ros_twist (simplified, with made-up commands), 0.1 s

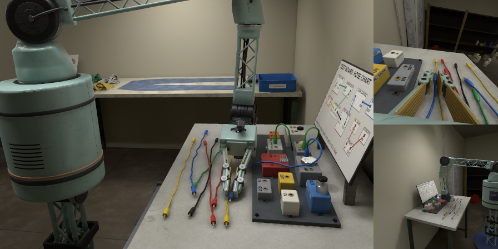R -27 -572 16, -91 8 -41, 9 100 0, 12. Base. Camera -886 -612 501, 93 18 -31, 17 -98 -5

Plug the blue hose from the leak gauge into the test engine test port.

twist: {linear: {x: -0.001, y: -0.002, z: 0.020}, angular: {x: 0.00, y: 0.00, z: 0.00}}
gripper: {position: 0.000}
cmd_vel: {linear: {x: 0.000, y: 0.000}, angular: {z: 0.00}}
